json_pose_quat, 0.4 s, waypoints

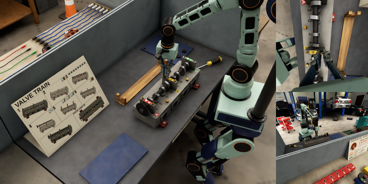R 393 51 168, -2 1 -100, 100 0 -2, 9. Base. Camera 159 1109 1140, 24 -65 -72, -94 -34 0
{"arm": {"position": [0.393, 0.051, 0.168], "rotation": [0.009, -0.707, -0.707, 0.004], "gripper": 0.009}, "base": [0.000, 0.000, 0.000]}

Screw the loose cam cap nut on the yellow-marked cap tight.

{"arm": {"position": [0.395, 0.048, 0.168], "rotation": [0.003, -0.924, -0.381, 0.003], "gripper": 0.000}}
